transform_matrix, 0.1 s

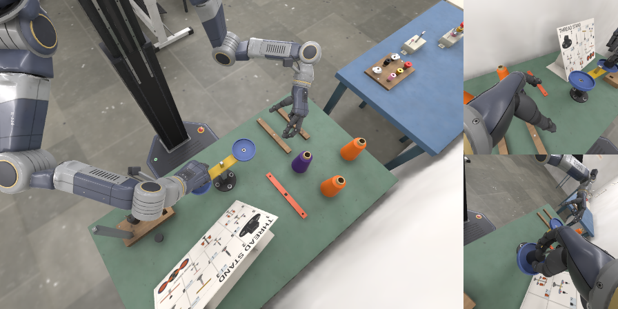R 452 -78 205, 0 8 -100, -29 95 7, 28, tips 15 24 125, 24 67 126, 6 67 126, -10 40 66, -22 39 60. L 455 274 202, -16 -59 -79, -96 26 0, 96, tips 15 11 124, 24 -103 125, 6 -104 125, -10 -40 66, -22 -39 60. Base. Camera 699 -112 900, -33 23 -92, 61 79 -1
right matrix: -0.956 -0.293 0.003 0.452 -0.292 0.953 0.077 -0.078 -0.026 0.073 -0.997 0.205; gripper: 0.028; thumb: 0.015 0.024 0.125; index: 0.024 0.067 0.126; middle: 0.006 0.067 0.126; ring: -0.010 0.040 0.066; little: -0.022 0.039 0.060
left matrix: -0.211 -0.964 -0.159 0.455 -0.764 0.265 -0.588 0.274 0.609 -0.002 -0.793 0.202; gripper: 0.096; thumb: 0.015 0.011 0.124; index: 0.024 -0.103 0.125; middle: 0.006 -0.104 0.125; ring: -0.010 -0.040 0.066; little: -0.022 -0.039 0.060
base: 0.000 0.000 0.000

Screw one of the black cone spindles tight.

right matrix: -0.999 0.037 0.005 0.451 0.037 0.997 0.072 -0.078 -0.002 0.072 -0.997 0.205; gripper: 0.010; thumb: 0.017 0.043 0.119; index: 0.022 0.058 0.123; middle: 0.006 0.059 0.122; ring: -0.010 0.040 0.064; little: -0.021 0.039 0.058
left matrix: -0.212 -0.964 -0.159 0.454 -0.765 0.265 -0.588 0.274 0.609 -0.003 -0.793 0.203; thumb: 0.015 0.010 0.124; index: 0.024 -0.105 0.125; middle: 0.006 -0.105 0.125; little: -0.021 -0.039 0.060
